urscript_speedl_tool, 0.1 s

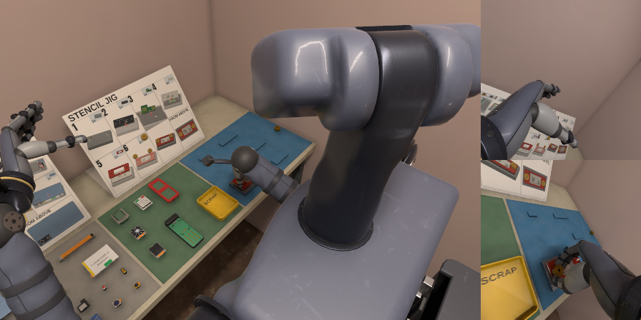R 0 776 698, 0 100 0, 3 0 100, 20, tips 14 29 124, 24 64 125, 6 64 126, -10 41 57, -22 42 51. L -356 384 492, 49 9 87, 82 29 -49, 96, tips 15 12 123, 21 -106 124, 4 -106 125, -13 -107 122, -28 -104 102. Base. Camera 824, 0 70 71, 100 0 0

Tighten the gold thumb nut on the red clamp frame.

speedl(in_tool([0.003, 0.008, 0.006, -0.03, 0.04, -0.75]), a=5) # right
rq_move(190) # right
set_thumb([-0.001, -0.014, 0.001]) # right
set_index([0.001, 0.024, 0.002]) # right
set_middle([0.000, 0.017, 0.001]) # right
set_ring([0.000, 0.000, 0.000]) # right
set_little([0.000, 0.000, 0.000]) # right
speedl(in_tool([0.000, 0.000, 0.000, 0.00, 0.00, 0.00]), a=5) # left
rq_move(0) # left
set_thumb([0.000, 0.000, 0.000]) # left
set_index([0.000, 0.000, 0.000]) # left
set_middle([0.000, 0.000, 0.000]) # left
set_ring([0.000, 0.000, 0.000]) # left
set_little([0.000, 0.000, 0.000]) # left
set_base([0.000, 0.000, 0.00])
